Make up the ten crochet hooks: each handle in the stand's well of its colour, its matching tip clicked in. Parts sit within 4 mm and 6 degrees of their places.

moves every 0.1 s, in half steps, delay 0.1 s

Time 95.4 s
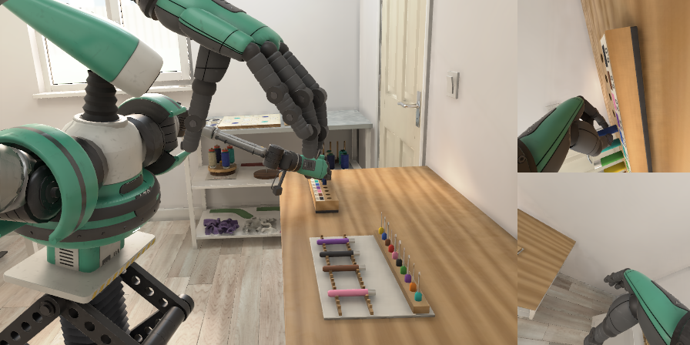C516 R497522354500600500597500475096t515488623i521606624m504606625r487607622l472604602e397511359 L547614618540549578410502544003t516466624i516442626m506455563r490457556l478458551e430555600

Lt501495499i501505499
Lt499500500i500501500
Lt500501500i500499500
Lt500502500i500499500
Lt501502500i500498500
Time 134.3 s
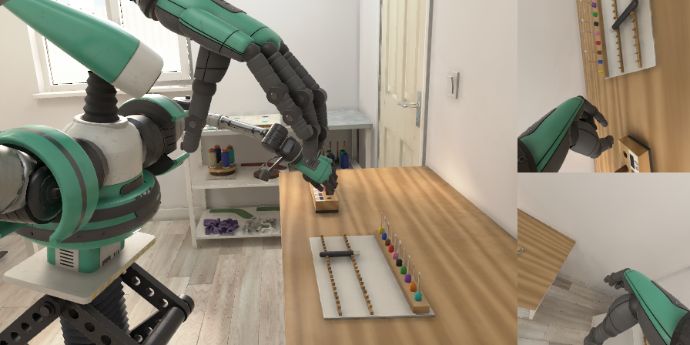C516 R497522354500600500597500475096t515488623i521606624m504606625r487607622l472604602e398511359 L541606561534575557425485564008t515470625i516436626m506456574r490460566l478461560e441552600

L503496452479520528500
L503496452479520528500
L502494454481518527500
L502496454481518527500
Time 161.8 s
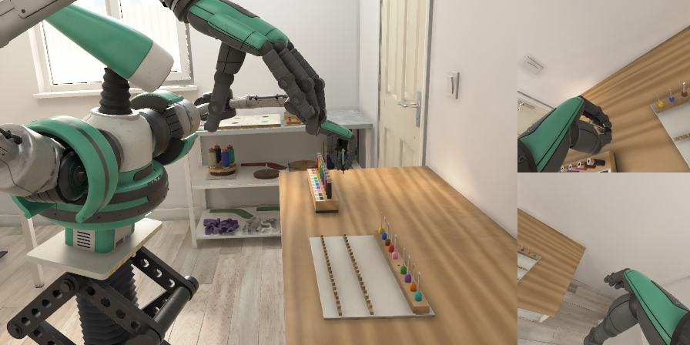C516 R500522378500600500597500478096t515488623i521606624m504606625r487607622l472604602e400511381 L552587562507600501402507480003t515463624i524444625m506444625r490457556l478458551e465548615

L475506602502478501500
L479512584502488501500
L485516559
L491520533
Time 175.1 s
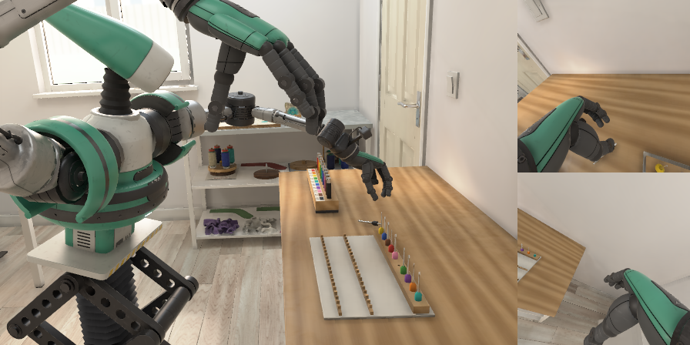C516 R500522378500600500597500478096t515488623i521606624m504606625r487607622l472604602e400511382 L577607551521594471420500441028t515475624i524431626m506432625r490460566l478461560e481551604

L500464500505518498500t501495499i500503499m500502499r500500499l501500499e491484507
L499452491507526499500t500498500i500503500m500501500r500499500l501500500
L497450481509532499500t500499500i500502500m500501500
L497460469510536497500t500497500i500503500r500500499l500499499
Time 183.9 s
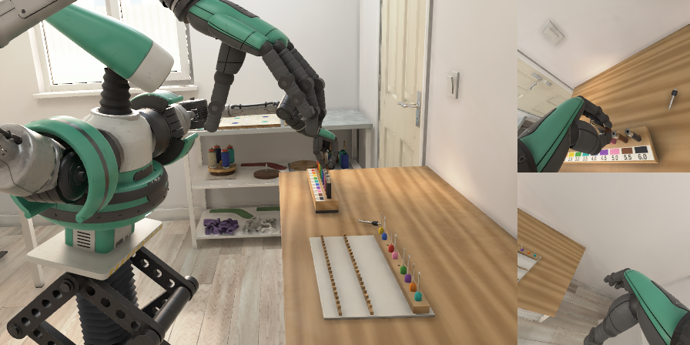C516 R500522378500600500597500478096t515488623i521606624m504606625r487607622l472604602e400511381 L546595593507600502405507468003t515463624i524445625m506444625r490457556l478458551e443556622

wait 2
L501502498501500498500
L501506498500500496500t503484494
L502510501
L501510503
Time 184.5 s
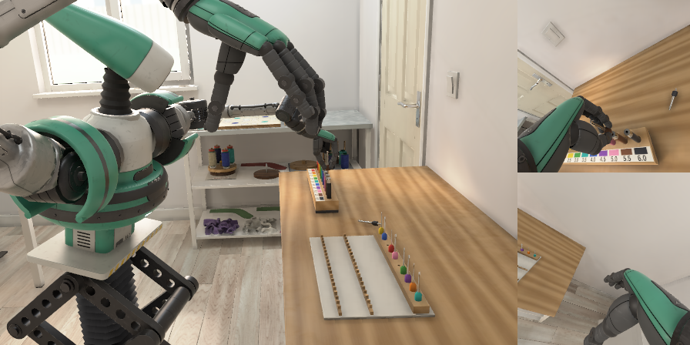C516 R500522378500600500597500478096t515488623i521606624m504606625r487607622l472604602e400511381 L546596593508600502406509468003t515463624i524445625m506444625r490457556l478458551e443556622

L501510503
L500510500
L498510499
L498512499
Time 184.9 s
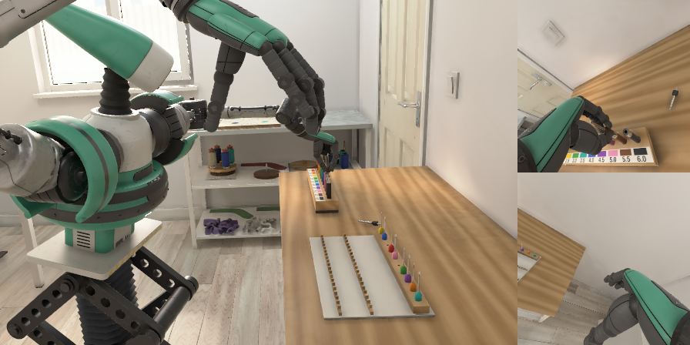C516 R500522378500600500597499478096t515488623i521606624m504606625r487607622l472604602e400511382 L547598593509600501406509468003t515463624i524444625m506445624r490457556l478458551e443556622

L499512502
hold
hold
L497512501504500500500
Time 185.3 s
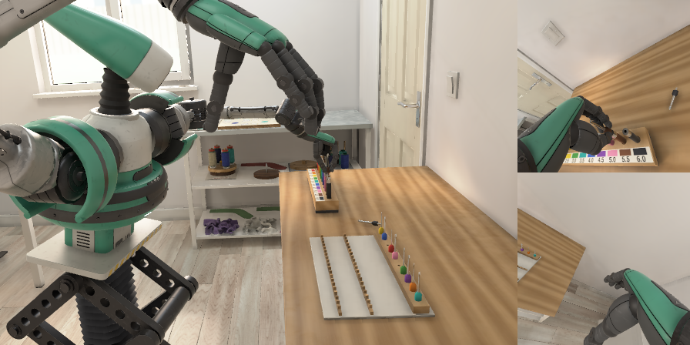C516 R499522378500600500597499478096t515488623i521606624m504606625r487607622l472604602e400511381 L547598593509600502406509468003t515463624i524444625m506445624r490457556l478458551e442556622

L495514502509500499500
L497516501512500509500
L504514500510498519500
L506514502494498521500
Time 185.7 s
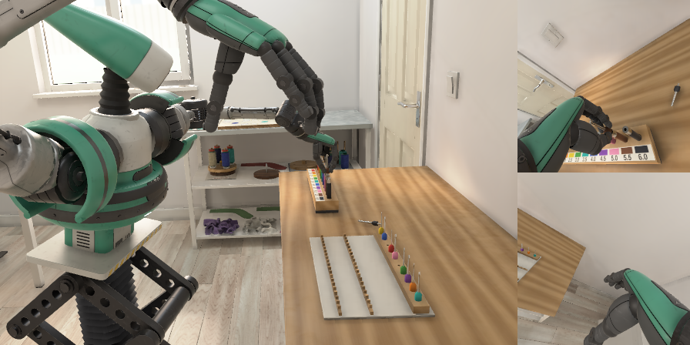C516 R499522378501600500597499478096t515488623i521606624m504606625r487607622l472604602e400511381 L546599593508599507406510469003t515462624i524444625m506445624r490457556l478458551e443555622

L503514508477500515500
L497514512474500496500
L491514512480498481500
L487514506495498474500
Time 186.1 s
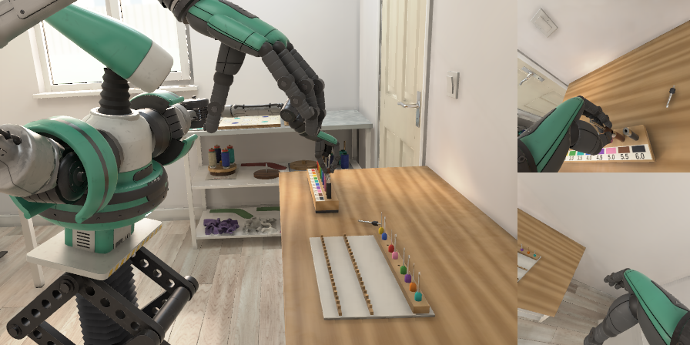C516 R500522378500600500597499478096t515488623i521606624m504606625r487607622l472604602e400511381 L547599594504600495405502468003t516462624i524444625m506445624r490457556l478458551e445555622

L488514497510500476500
L497512492517500494500
L503512493517500511500
L504512495512500513500
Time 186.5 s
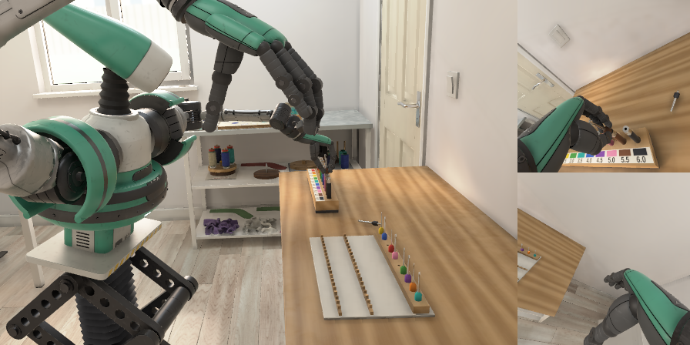C516 R499521378501600500597499478096t515488623i521606624m504606625r487607622l472604602e400511381 L546599593517599500407516468003t516462623i525444625m506444624r490457556l478458551e438557623

hold
Lt501486495i497511496
hold
L499512502502500501500
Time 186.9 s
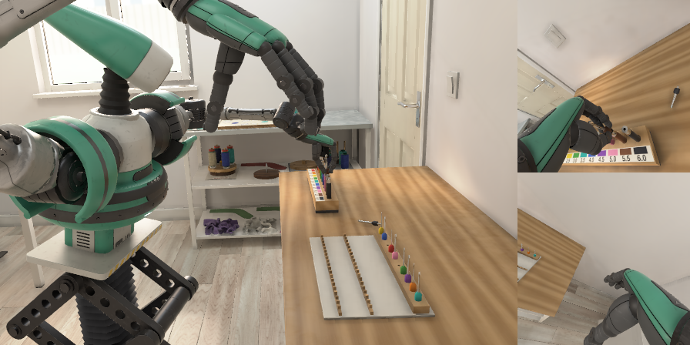C516 R499522378501600500597499478096t515488623i521606624m504606625r487607622l472604602e400511381 L546599593512599505406513469003t516462624i525444625m506444624r490457556l478458551e441556623

L497514501506500496500
L497516501510498496500
L500516500509498510500
L506516500502498527500
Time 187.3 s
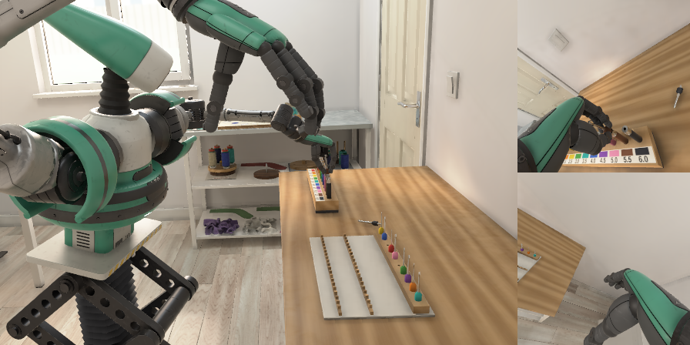C516 R499522378501600500597499478096t515488623i521606624m504606625r487607622l472604602e400511381 L546599593514598510407517469003t515462623i524444625m506444624r490457556l478458551e441556623

L508518507489500528500
L506518511477500521500
L497518512473500504500
L491520512475498486500t502485495m500506498e454520503
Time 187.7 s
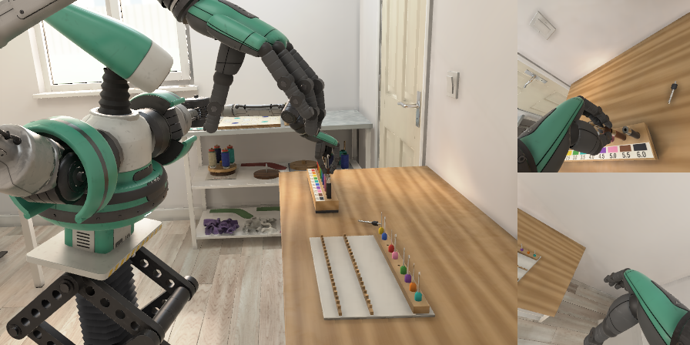C516 R499522378501600500597499478096t515488623i521606624m504606625r487607622l472604602e400511381 L547600593500600500405500468003t515462624i524445625m506445624r490457556l478458551e446554622

L487520506490498477500e445524504
L487520499506498474500
L494518493521500485500
L499520491529500498500
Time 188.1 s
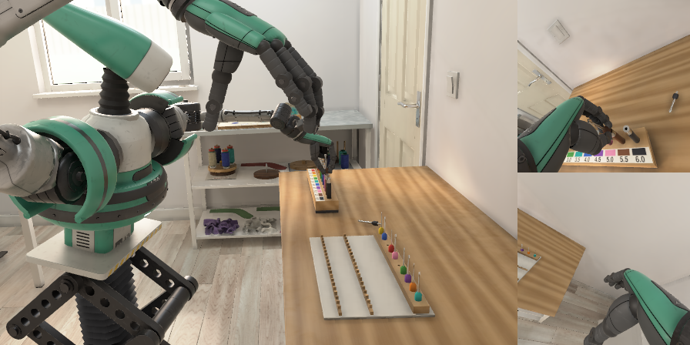C516 R499521378501600500597499478096t515488623i521606624m504606625r487607622l472604602e400511382 L545600594518598497407516467002t515462624i524444625m506445624r490457556l478458551e437558623

L506518491524498516500
L508518497512498529500
L507518505497500523500
L501516509485500511500
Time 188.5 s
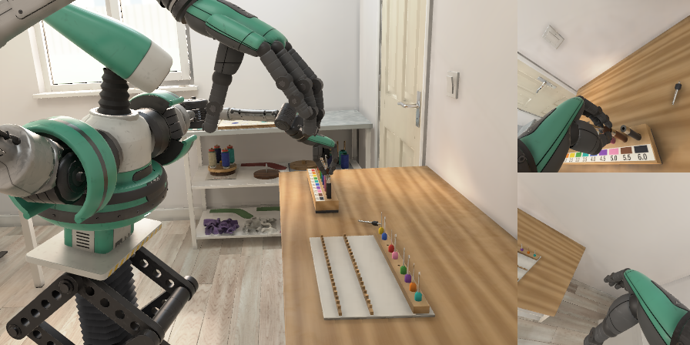C516 R499522378501600500597499478096t515488623i521606624m504606625r487607622l472604602e400511381 L546600593510599510406512469002t515462624i524445625m506445624r490457556l478458551e444555622

L497516507486498503500
hold
L499516502499500504500
hold
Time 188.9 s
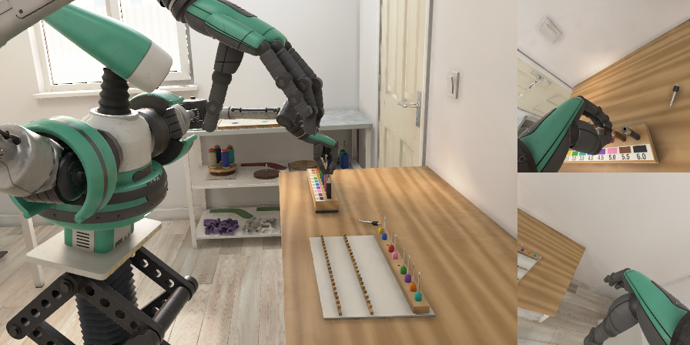C516 R499521378501600500597499478096t515488623i521606624m504606625r487607622l472604602e400511381 L546600593507600503406507468002t515462624i524445625m506445624r490457556l478458551e443555622

hold
L497514501501500507500
L497510501504500510500
L500508500508500512500
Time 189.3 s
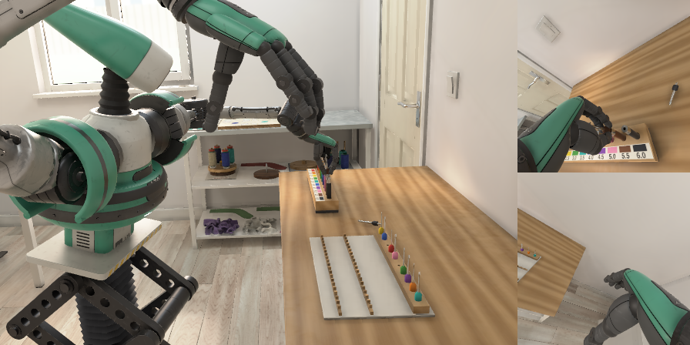C516 R499521378501600500597499478096t515488623i521606624m504606625r487607622l472604602e400511381 L546600593504600504405505468003t515463624i524445625m506445624r490457556l478458551e444555622

L502506501506500511500
L500504500503500508500
hold
L500506500501500503500
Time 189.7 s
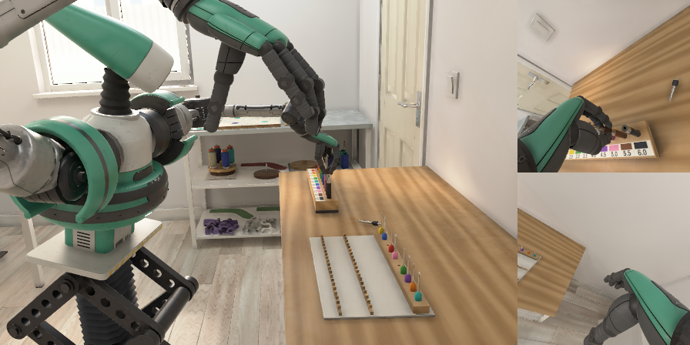C516 R500522378500600500597500478096t515488623i521606624m504606625r487607622l472604602e400511381 L546600593499600507405501468003t515463624i524445625m506445624r490457556l478458551e447554622

L500506500
hold
L499506502501500503500
L500508500503500510500
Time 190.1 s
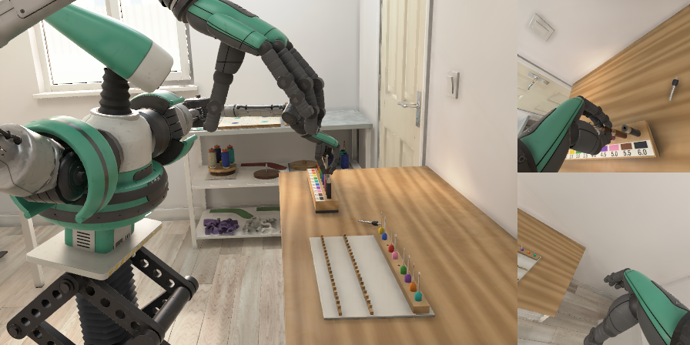C516 R500521378500600500597499478096t515488623i521606624m504606625r487607622l472604602e400511382 L546600593498600508405501468003t515463624i524445625m506445624r490457556l478458551e448554622

L502510501503500514500
L504512501497500512500
L501514503491500507500
L496516505490500498500i497511495m500504498
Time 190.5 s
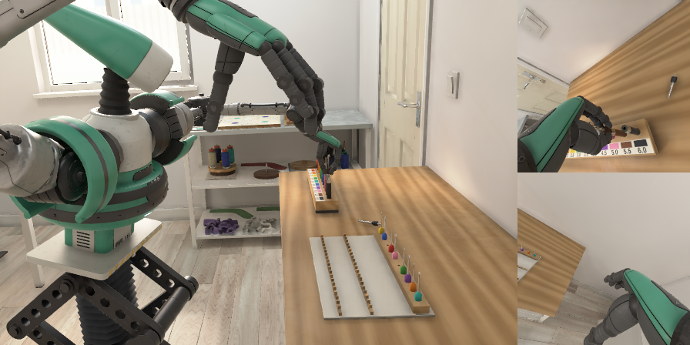C516 R499522378501600500597499478096t515488623i521606624m504606625r487607622l472604602e400511382 L547600593492599507405495468003t515463624i524445625m506445624r490457556l478458551e451553621

L493516506494500489500
L493518501503500486500
L494518498511500489500
L498518495515500500500
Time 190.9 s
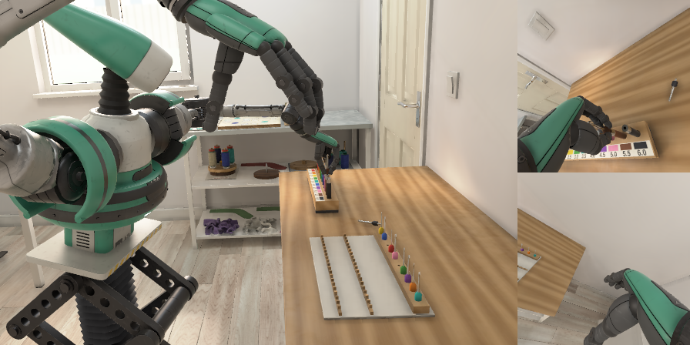C516 R499521378501600500597499478096t515488623i521606624m504606625r487607622l472604602e400511381 L546600593500600506405502468002t515463624i524445625m506445623r490457556l478458551e447554622

L501518498517498511500
L504518500510498519500
L503518503498500521500
L501518507487500516500
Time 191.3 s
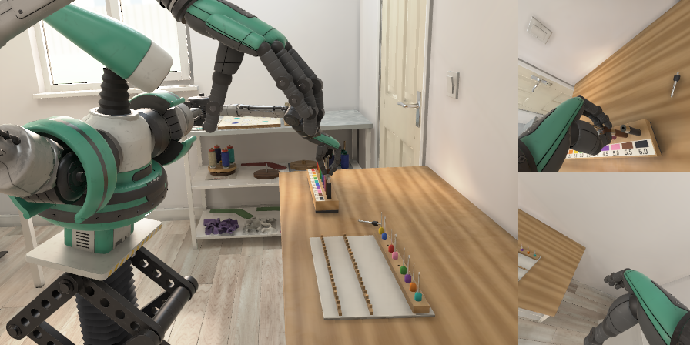C516 R499522378501600500597499478096t515488623i521606624m504606625r487607622l472604602e400511381 L547600593494599514405499468002t515463624i524446625m506445623r490457556l478458551e451553621

L499518508484500509500t502484494i497510496m500503500
L497518507488500497500
L494518504497500490500
L495514502503500493500
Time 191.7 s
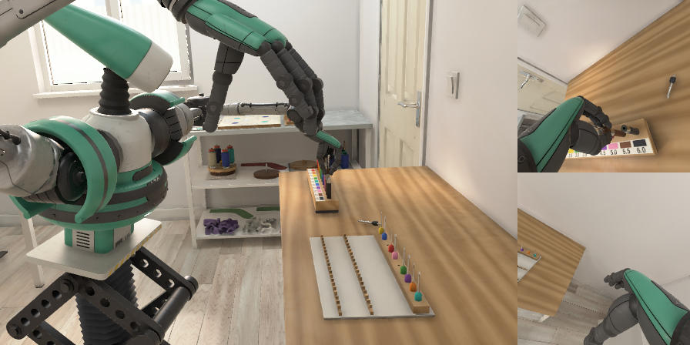C516 R499522378501600500597499478096t515488623i521606624m504606625r487607622l472604602e400511381 L547600593493600506405495469003t515463624i524445625m506445624r490457556l478458551e451553621

L496512500504498500500
L499508502
L499506502501500503500
L497504501
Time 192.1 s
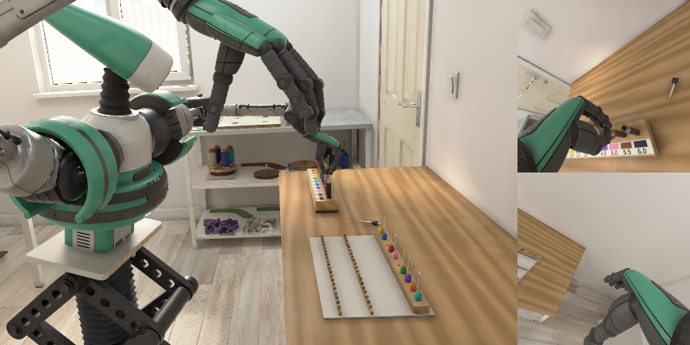C516 R500522378500600500597499478096t515488623i521606624m504606625r487607622l472604602e400511381 L547600593495600508405498468003t515463624i524445625m506445624r490457556l478458551e450553621

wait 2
L500506500
Lt502488496i498508497
L498504499t501496499i499503499m500501500
L497502501t500501500i500499500m500499500
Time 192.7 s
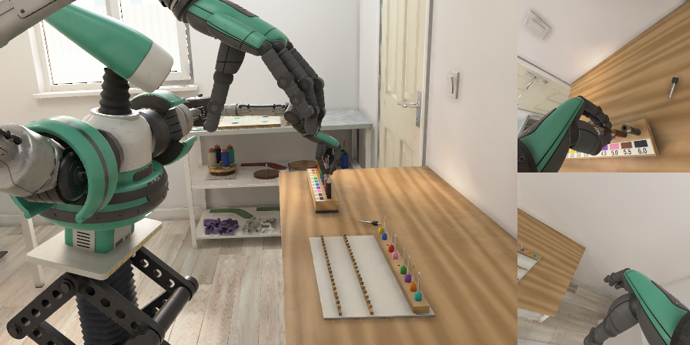C516 R500521378501600500597499478096t515488623i521606624m504606625r487607622l472604602e400511382 L546600593495600509405498468003t515463624i524445625m506444624r490457556l478458551e450553621

Lt500501500i500499500m500498500
L500500500t500502500i500498500m500498500
L498496499497500497500t500502500i500498500m500497500
L499492497493500491500t500506500i500493500m500494500r500501501l500501501
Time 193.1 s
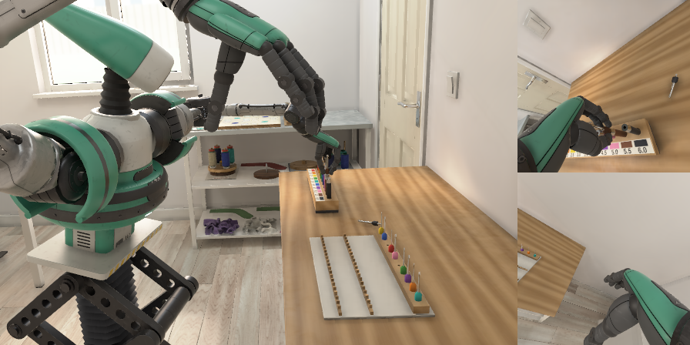C516 R500521378500600500597500478096t515488623i521606624m504606625r487607622l472604602e400511381 L546600593495600508405498468008t515466624i524442625m506442625r490457556l478458551e450553621

L498490499491500486500t500506500i500492500m500493501r500501502
L498490499492500488500i500494500r500502506l500501504
L498494499494500493500r500501504l500501504
Lr500502507l501501506
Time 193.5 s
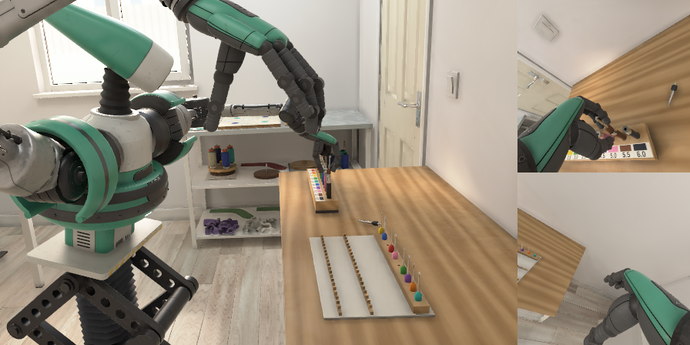C516 R500521378500600500597499478096t515488623i521606624m504606625r487607622l472604602e400511381 L546598593503600503405504468021t515471624i524435625m506435625r490458559l478460553e445554622

hold
Lr500501504l501501504
L500498500r500500502l500500502
hold
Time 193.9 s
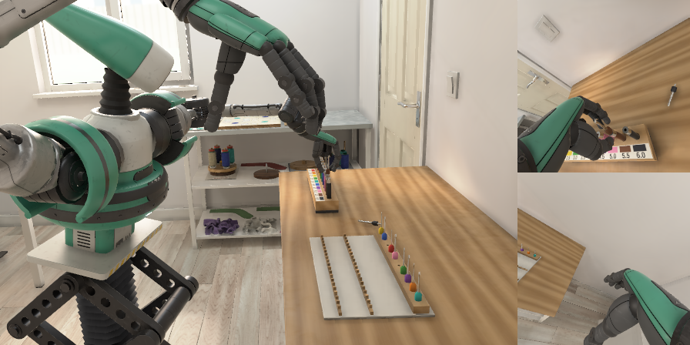C516 R500522378500600500597500478096t515488623i521606624m504606625r487607622l472604602e400511381 L546598593503600502405504468022t515472624i524435625m506435625r490460565l479461559e445554622

Li499500500
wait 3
L500502500
hold
hold
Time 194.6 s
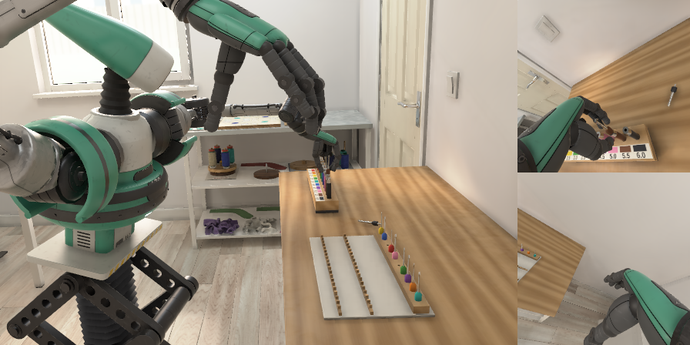C516 R500522378500600500597500478096t515488623i521606624m504606625r487607622l472604602e400511381 L546598593503600502405504468022t515472624i523435625m506435625r490460566l478461559e445554622

hold
L500500496501500498500
L499500493
L500500496501500498500
hold
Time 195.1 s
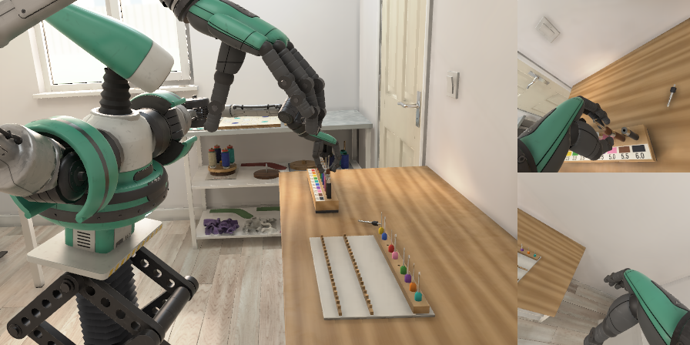C516 R500522378500600500597500478096t515488623i521606624m504606625r487607622l472604602e400511381 L546598592504600502405505468022t515472624i523435625m506435625r490460566l478461559e445554622

hold
hold
Lt500496500i500505500m500505500
hold
Lt500496500i500505500m500506500
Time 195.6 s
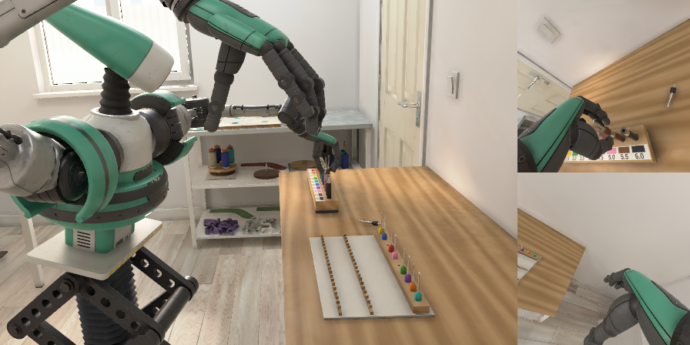C516 R500522378500600500597500478096t515488623i521606624m504606625r487607622l472604602e400511381 L546598592505600502405505468018t515470624i523437625m506437626r490460566l478461559e445554622

Lt500496500i500505500m500506500
Li500505500m500506500
Lt500496500i500505500m500506500
Lt500501500i500506500
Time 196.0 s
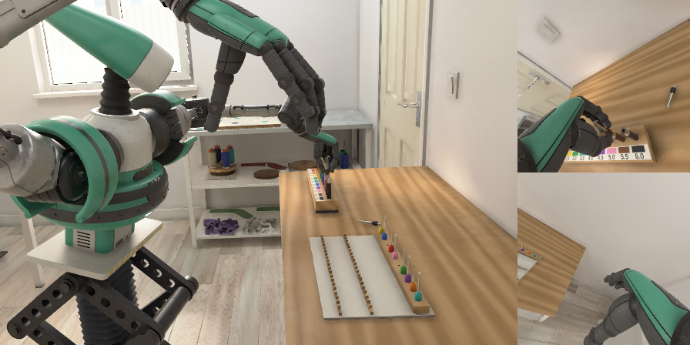C516 R500522378500600500597500478096t515488623i521606624m504606625r487607622l472604602e400511381 L546598592505600502405505468008t515466624i523442626m506444626r490460566l478461559e445554622

Lt500499500i500501500m500502499
Lt501491497i499503498m500504497r500500499l501500499
Lt502483494i499505497m500506496r500500497l501500497
Lt502480493i498507497m499507496
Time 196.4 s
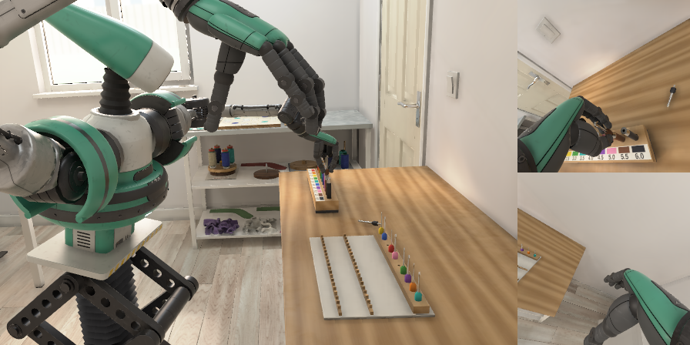C516 R500522378500600500597500478096t515488623i521606624m504606625r487607622l472604602e400511381 L546598592505600502405505468006t515466624i523445625m506446625r490460565l479461559e445554622

Lt502483494i498508497m499508496r500500497
Li498509497r500500497l500500498
Lt501490497i499507497m500506497l501500498
L497500501499500497500r500500497l501499498
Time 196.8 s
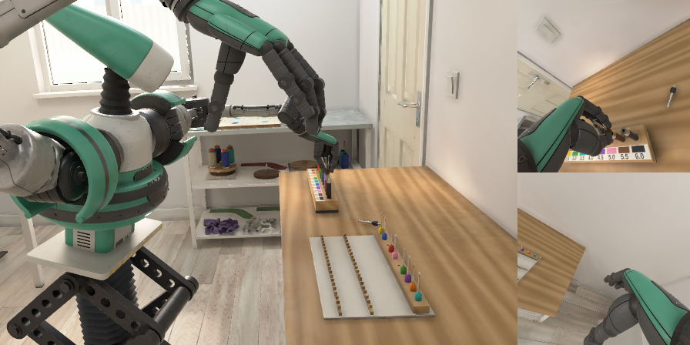C516 R500522378500600500597500478096t515488623i521606624m504606625r487607622l472604602e400511381 L546598592505600502405505468004t515464624i524444626m506446625r490460562l479461556e445554622

L496500505498500495500r500500497l500499498e484510502
L495500507500500494500m500505498l500500498e482510502
Lr500499497l500500498e490508498
Lt501488496i498508497m500506497l500499498
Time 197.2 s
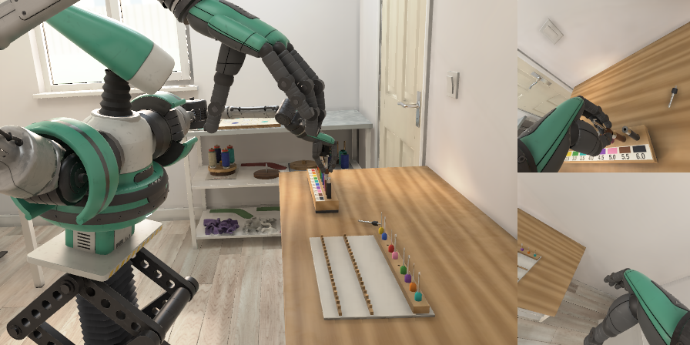C516 R500522378500600500597500478096t515488623i521606624m504606625r487607622l472604602e401512382 L546599593508600502406508468004t515464624i524444625m506446625r490460559l479460553e442556622

Lt500489497i498507498m500505498
Lr499499499
L501502498503500499500l500499499
L501504498506500496500
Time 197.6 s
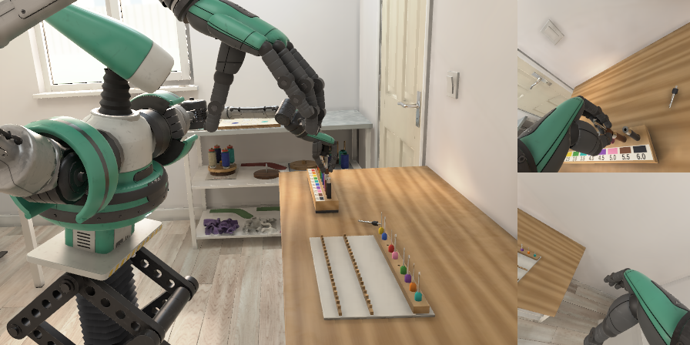C516 R500522378500600500597499478096t515488623i521606624m504606625r487607622l472604602e400512382 L546598593508600502406509468004t515464624i524444625m506446625r490459557l478459551e442556622

L503506497510500502500t501489496r500498499
L505508498512500513500t501487496i498509497m500506497
L508510501501500520500t501485494i498510496m499507496
L506512507483500517500m499508496
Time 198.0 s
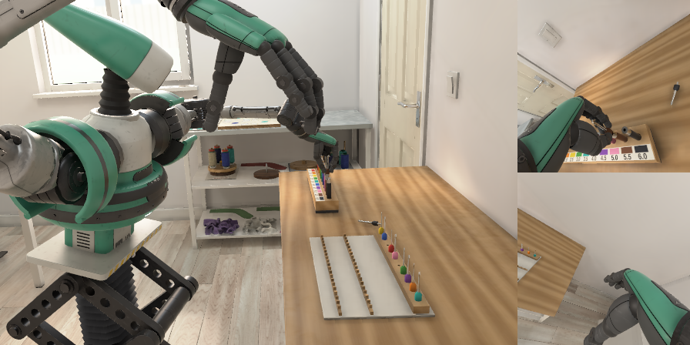C516 R499521378501600500597499478096t515488623i521606624m504606625r487607622l472604602e400512382 L546599592506599509405508469004t515464624i524444626m506446625r490457556l478458551e445555622

L500514511474498505500t501484494
L493516512475498488500m500507497
L488518508485500477500
L487520501504500474500
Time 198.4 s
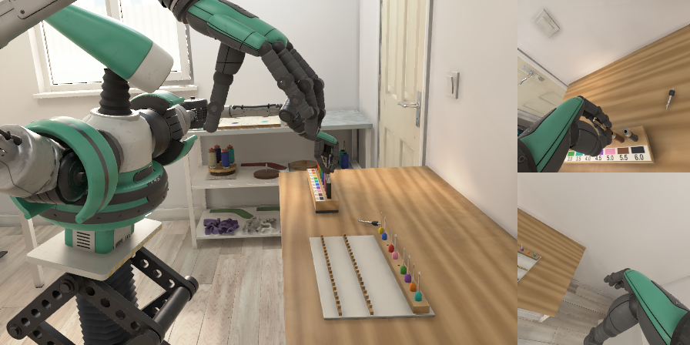C516 R499522378501600500597499478096t515488623i521606624m504606625r487607622l472604602e400512381 L547599594507600493406504468003t515463623i524444625m506447625r490457556l478458551e443555622

L492520493518498481500
L500520489527498496500t501486496i497511496
L507520492525498512500
L510520497515498527500
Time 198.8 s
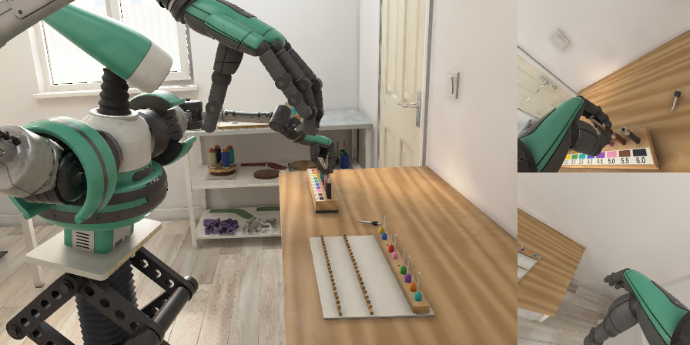C516 R499522378501600500597499478096t515488623i521606624m504606625r487607622l472604602e400512382 L546600592517598507407518469002t515462623i524443626m506447625r490457556l478458551e439556623

L509520504498498532500
L507520509483500526500
L502518512474500511500i498512495m500504498
L495518513473500493500
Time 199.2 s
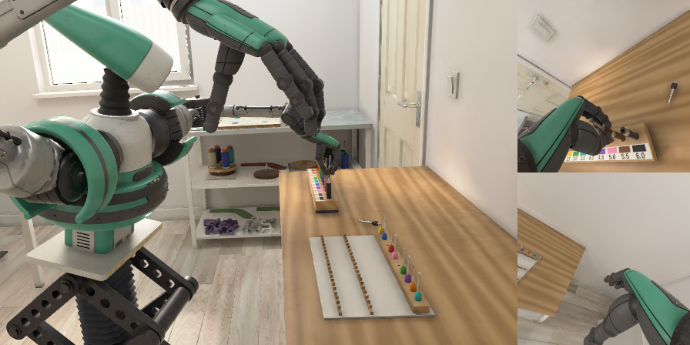C516 R499522378501600500597499478096t515488623i521606624m504606625r487607622l472604602e400512382 L547600593500600503405501468002t515463624i523443626m506449624r490457556l478458551e447554622

Re500498500 L489520511482498480500e446520506
L488520504498498473500
L493516497510500480500m500501500
L499514493517500500500
